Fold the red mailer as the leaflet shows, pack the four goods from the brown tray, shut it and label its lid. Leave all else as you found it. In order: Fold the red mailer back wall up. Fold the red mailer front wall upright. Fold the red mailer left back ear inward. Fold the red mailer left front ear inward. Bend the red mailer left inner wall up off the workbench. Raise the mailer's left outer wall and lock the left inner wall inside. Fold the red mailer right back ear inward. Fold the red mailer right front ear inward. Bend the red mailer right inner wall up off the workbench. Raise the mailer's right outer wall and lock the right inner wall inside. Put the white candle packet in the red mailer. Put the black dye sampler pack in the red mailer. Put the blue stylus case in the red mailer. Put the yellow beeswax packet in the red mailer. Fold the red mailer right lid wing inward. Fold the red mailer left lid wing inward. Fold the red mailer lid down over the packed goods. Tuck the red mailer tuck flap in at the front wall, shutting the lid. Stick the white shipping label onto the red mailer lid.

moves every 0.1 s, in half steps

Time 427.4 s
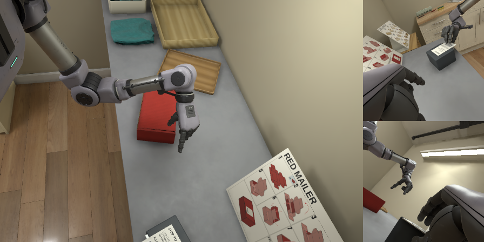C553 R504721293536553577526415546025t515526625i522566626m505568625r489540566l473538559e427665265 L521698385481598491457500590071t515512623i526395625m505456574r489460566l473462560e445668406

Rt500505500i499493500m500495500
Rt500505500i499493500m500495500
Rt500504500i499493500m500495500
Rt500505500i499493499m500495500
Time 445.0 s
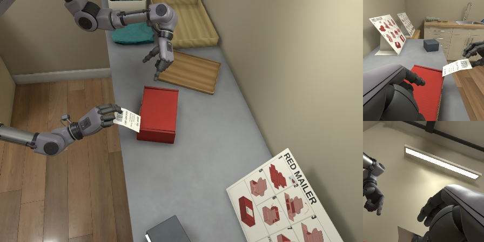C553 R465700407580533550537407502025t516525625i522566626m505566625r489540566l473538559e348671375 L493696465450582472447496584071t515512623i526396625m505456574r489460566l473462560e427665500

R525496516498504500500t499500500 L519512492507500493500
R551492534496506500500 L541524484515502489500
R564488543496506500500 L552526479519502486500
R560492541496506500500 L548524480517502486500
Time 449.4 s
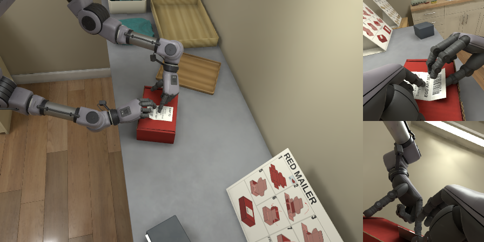C553 R495713428573552544557418503026t515525625i522566626m505566625r489540566l473538559e372677403 L502717442459591492459489590069t515512623i525399626m505456574r489460566l473462560e438652480

L498516502
R500502500t500499500 L498516502i500493498
Li501492498
Li501492497
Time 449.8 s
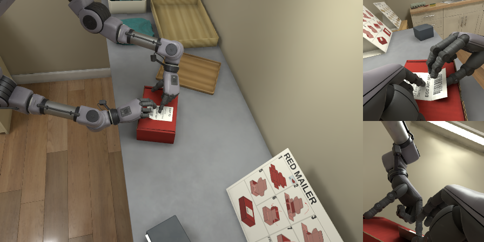C553 R495713428572553544558419503026t515525625i522566626m505566625r489540566l473538559e372677403 L503718442459591490460492591070t515512623i525399626m505456574r489460566l473462560e439652481

Li500494498
hold
hold
R496500500t500501500
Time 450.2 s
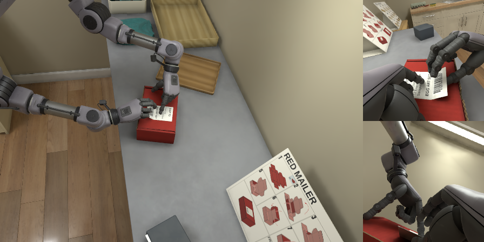C553 R495713428573553544558419503026t515525625i522566626m505566625r489540566l473538559e372677403 L503718442460591490460492591073t515512623i526392623m505456574r489460566l473462560e439652481

R492502499500500498500t500502500 Li500501500
R490504499500500496500
R488502499499500494500t500502500 Li500502501
R486500499 Li500502501
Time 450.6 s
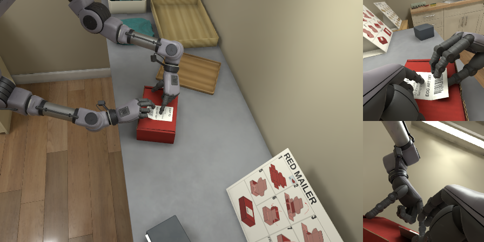C553 R493714428574551543556417503024t515527625i522566626m505566625r489540566l473538559e371677402 L503718442460591490459492591073t515512623i526392623m505456574r489460566l473462560e439652481

R484502499 Li499503501
R484500499
R484500499 Li499504501
R482500500
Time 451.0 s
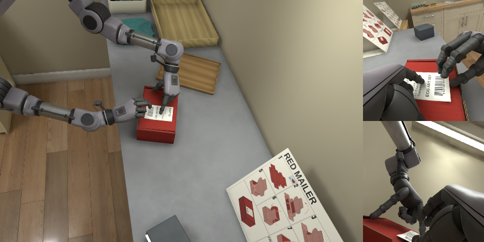C553 R490714428574551543556417503023t515527625i522566626m505566625r489540566l473538559e368677402 L503718442460591490459492591073t515512623i526392623m505456574r489460566l473462560e439652481

R482498502 Li499505502
hold
R496500500 Li499506502
hold
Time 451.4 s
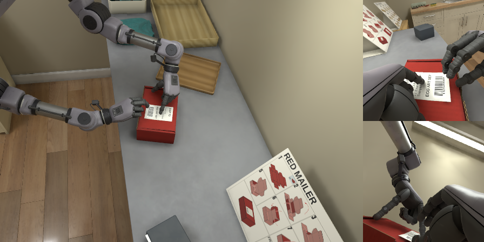C553 R488713428574551543556417503023t515527625i522566626m505566625r489540566l473538559e365677402 L503718442460591490459492591072t515512623i526393624m505456574r489460566l473462560e438652481

hold
Li499506502
hold
R494500501t500497500i500503500m500503500 L492504503i499507502
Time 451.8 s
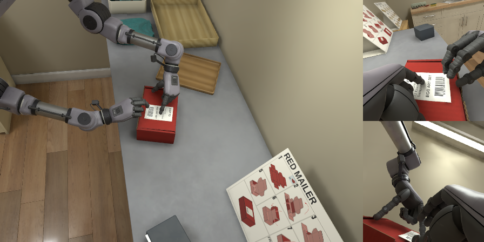C553 R488713428574551543555417503024t515527625i522566626m505566625r489540566l473538559e365677402 L503718442460591490459492591072t515512623i526394624m505456574r489460566l473462560e439652480

R484496499t500494500i501507500m500506500 L492492503i499508502
R474492498t500491500i501509500m500509500 L490482503506502503500i499508502
R467488493t500489500i501511500m500510500 L488478503502506504500i500502501
R464482483t500488500i501511500m500511500 L484484501499508506500i500495499
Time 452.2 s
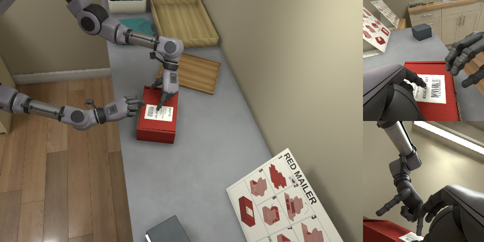C553 R483712427574551543556417503041t515519625i523576626m505576625r489540566l473538559e360676402 L501715442458591493461489591068t515512623i525401626m505456574r489460566l473462560e437653480

R460478473500500502500t500488500i501511500m500511500 L478496502497506508500
R459476465t500489500i501511500m500511500 L478508500497504508500i500496499
R460476457500500502500t500489500i501511500m500511500 L482518502497502506500
R464476451500500502500t500489500i501511500m500511500 L490524501
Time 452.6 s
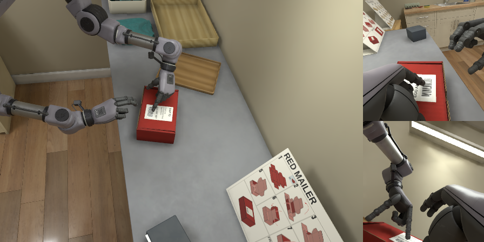C553 R473706419573553543557418503074t515503625i525592626m505591626r489540566l473538559e349674397 L496716443453588492465490593071t515512623i526396625m505456574r489460566l473462560e436654480

R470476450t500489500i501510500m500511500 L498526500
R473476448500500502500t500489499i501510499m500511500 L502520500
R482480449t500491498i501508499m500510500 L500516502
R487488461502500502500 L496506502i500498499
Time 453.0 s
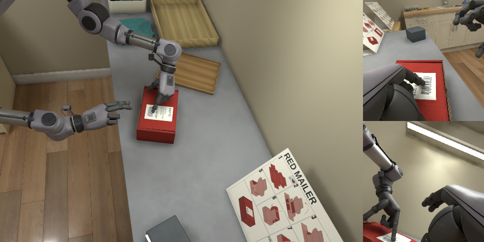C553 R467702408572554544558419503096t515490624i526605625m505605626r489540566l473538559e342671384 L497718443453588490466492594071t515512623i526396625m505456574r489460566l473462560e437653481

R494494480 L496492502
L490482501504496504500
L482482502499496508500
L478494500
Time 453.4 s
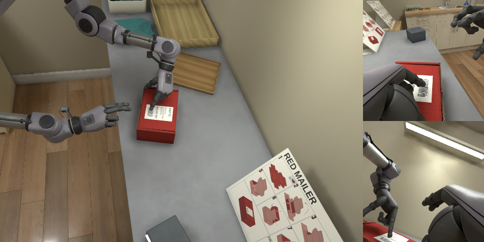C553 R467701406572553544559419502096t515488623i526605624m505606626r489540566l473538559e342671380 L494716443451587489464491593070t515512623i525399626m505456574r489460566l473462560e434656481

L480510502498498504500
L488520501
L496524502
L500520500
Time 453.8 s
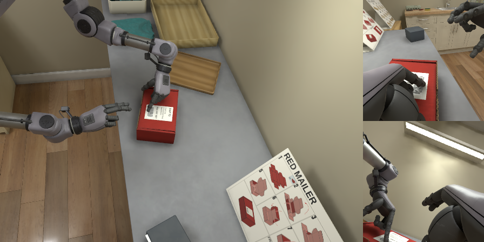C553 R467701407572553544559419502096t515488623i526605624m505606626r489540566l473538559e342671380 L491718443449585488463491593069t515512623i525399626m505456574r489460566l473462560e432658481

L500514500502500500500
L498514502i500494498
Li501493498
Li501492497
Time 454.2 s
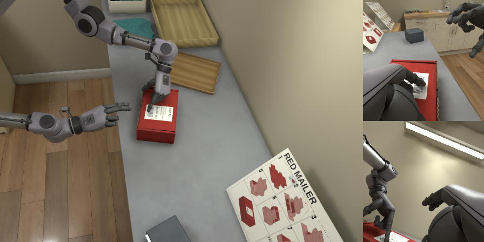C553 R467701407572553544559419502096t515488623i526605624m505606626r489540566l473538559e342671380 L492719443450586487464494593071t515512623i526396625m505456574r489460566l473462560e433657482

hold
hold
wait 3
L496508498
L496494498i500499500
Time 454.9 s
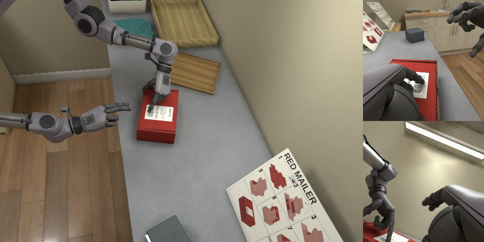C553 R467701407572553544559419502096t515488623i526605624m505606626r489540566l473538559e342671380 L492719443450586487464493593072t515512623i526393624m505456574r489460566l473462560e432658482

L498478498
L502460502i500502501
L503452512i499503501
L504452526
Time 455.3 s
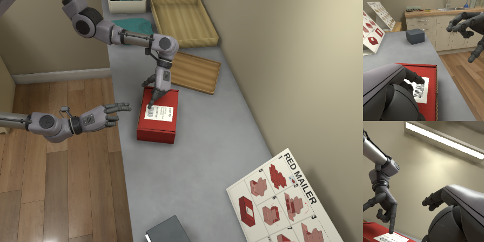C553 R467701406572553544559419502096t515488623i526605624m505606626r489540566l473538559e342671380 L492713444450586488463491593073t515512623i526393624m505456574r489460566l473462560e431659481

L507452539
L508454549
L509454553
L507458556
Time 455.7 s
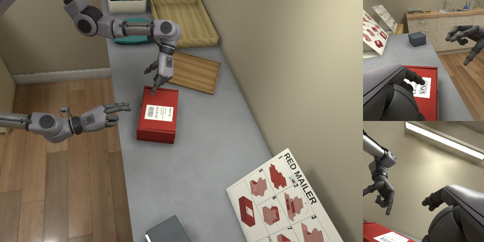C553 R467701407572553544559419502096t515488623i526605624m505606626r489540566l473538559e342671380 L493701454450586489463491593072t515512623i526395624m505456574r489460566l473462560e431660487

L509462555502502498500
L509466555
L509470555502502498500
L505482536
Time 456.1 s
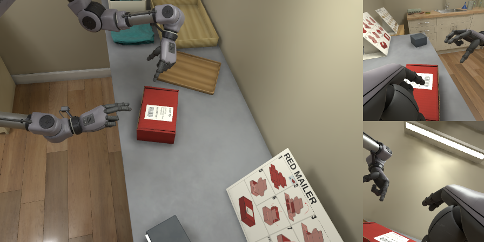C553 R467701407572553544559419502096t515488623i526605624m505606626r489540566l473538559e342671380 L495694465451587490464490593072t515512623i526395624m505456574r489460566l473462560e433660495

hold
hold
hold
hold
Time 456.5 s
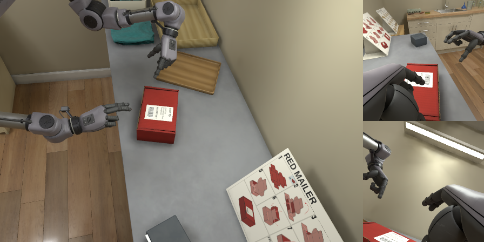C553 R467701407572553544559419502096t515488623i526605624m505606626r489540566l473538559e342671380 L496693468451587491464490593072t515512623i526395624m505456574r489460566l473462560e434660496

hold
hold
hold
hold
